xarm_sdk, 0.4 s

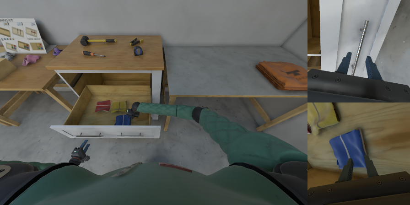R 626 236 464, 0 43 -90, 0 -90 -43, 31. L 362 533 522, 93 1 -37, -37 -1 -93, 39. Base. Head 0 53. Camera 133 6 1370, 60 0 -80, 0 -100 0
right.set_servo_cartesian([626.2, 235.8, 464.1, -154.2, 0.1, -0.1])
right.set_gripper_position(238)
left.set_servo_cartesian([362.3, 533.0, 521.8, -112.0, -0.3, -89.5])
left.set_gripper_position(300)
base.move(0.0, 0.0, 0.0)
head.move(0.0, 52.7)

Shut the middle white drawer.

right.set_servo_cartesian([622.7, 245.3, 525.0, -163.2, 0.0, 0.3])
left.set_servo_cartesian([362.3, 533.1, 521.7, -112.0, -0.4, -89.5])
base.move(0.0, -0.1, 0.0)
head.move(-0.1, 52.6)
